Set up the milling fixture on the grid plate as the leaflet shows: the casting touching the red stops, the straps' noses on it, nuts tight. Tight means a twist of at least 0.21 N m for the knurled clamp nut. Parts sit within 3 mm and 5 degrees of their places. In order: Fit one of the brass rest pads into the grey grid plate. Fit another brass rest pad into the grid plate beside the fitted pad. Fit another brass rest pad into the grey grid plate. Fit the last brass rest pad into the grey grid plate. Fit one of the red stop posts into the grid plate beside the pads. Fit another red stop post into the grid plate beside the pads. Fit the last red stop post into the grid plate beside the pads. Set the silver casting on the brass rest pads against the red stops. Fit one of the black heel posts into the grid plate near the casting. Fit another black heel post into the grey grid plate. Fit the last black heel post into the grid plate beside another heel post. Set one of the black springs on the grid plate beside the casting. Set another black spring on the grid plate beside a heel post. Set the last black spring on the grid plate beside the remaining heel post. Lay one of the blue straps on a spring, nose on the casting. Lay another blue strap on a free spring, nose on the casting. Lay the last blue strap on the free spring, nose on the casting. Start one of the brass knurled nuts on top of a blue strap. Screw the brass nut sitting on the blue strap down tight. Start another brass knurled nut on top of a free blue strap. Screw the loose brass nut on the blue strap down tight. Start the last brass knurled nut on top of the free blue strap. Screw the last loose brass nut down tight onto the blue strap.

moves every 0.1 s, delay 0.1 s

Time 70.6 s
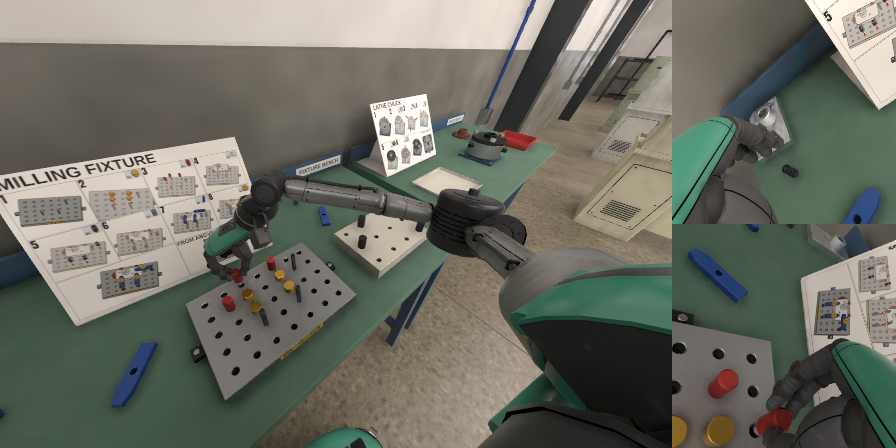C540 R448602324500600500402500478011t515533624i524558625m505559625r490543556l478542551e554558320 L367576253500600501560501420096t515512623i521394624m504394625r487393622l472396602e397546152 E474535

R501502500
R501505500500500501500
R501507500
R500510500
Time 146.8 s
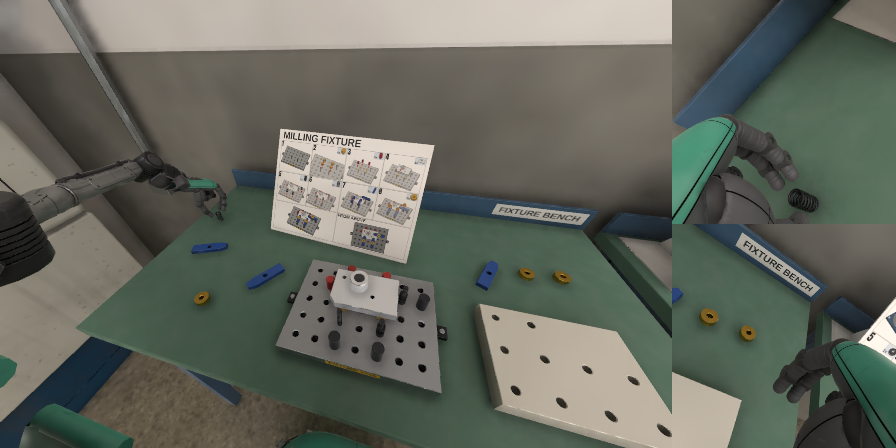C540 R623575282500600501541499591048t515515624i524578626m506578625r490540566l479539560e617529175 L397610391500600500452500412025t515475624i523435626m506435626r490460566l478460559e396543292 E515535

L500504500t499500500i500501500m500501500
Lt500498500
hold
Lt500498500
Lt500497500i500503500m501503500
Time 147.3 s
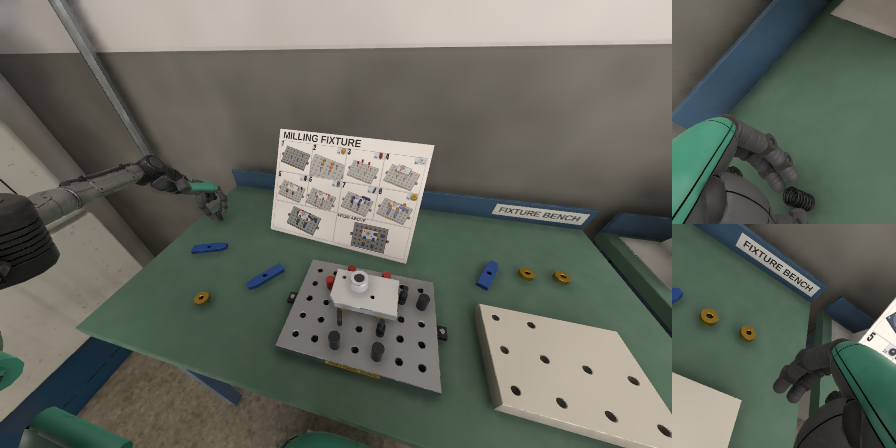C540 R623575282500600501541499591048t515515624i524578626m506578625r490540566l479539560e617529175 L397612391500600500452500412020t515471625i523436626m506436626r490460566l478460559e397544292 E515535

Lt500494500i500506500m501506500
hold
Lt500494500i500506500m500506500
Lt500499500i500506500m500506500
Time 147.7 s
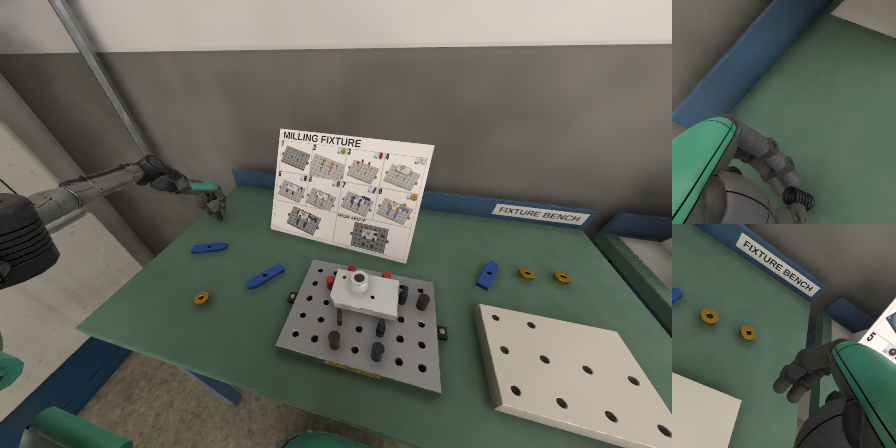C540 R623575282500600501541499591048t515515624i524578626m506578625r490540566l479539560e617529175 L397612391500600500452500412011t515467625i523441626m507441626r490460566l478460559e397544292 E515535

Lt500496499i500502499m499502499
Lt501490497i499504498m499503498r500500499l501500499
Lt501483494i499505497m499504496r500500497l501500497
L500498499500501500500t501483494i499507497m500506497
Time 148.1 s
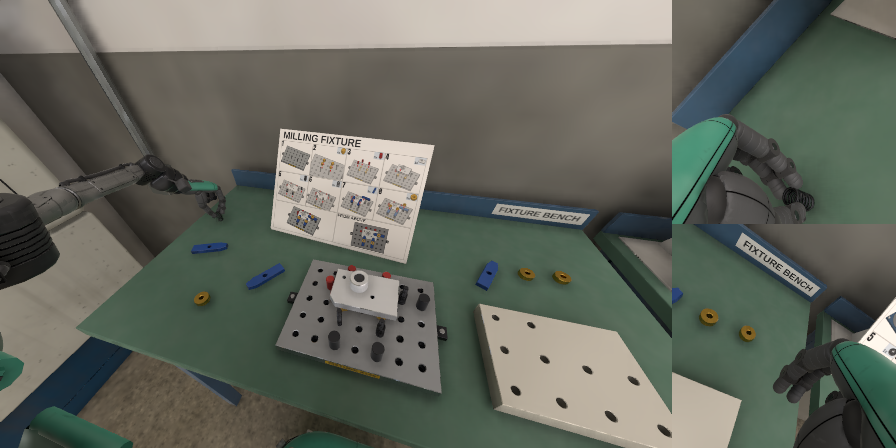C540 R623575282500600501541499591048t515515624i524578626m506578625r490540566l479539560e617529175 L397612391500600500452500412008t515466625i524442626m506443626r490460565l479460559e397544292 E515535

L503488497500502500500i499508497m500507497r500500497
L507478493500503500500i498509497r500500497l501500498
L519477482500508500500l501500498e482484485
L530482471500514500500r500500497l500500498
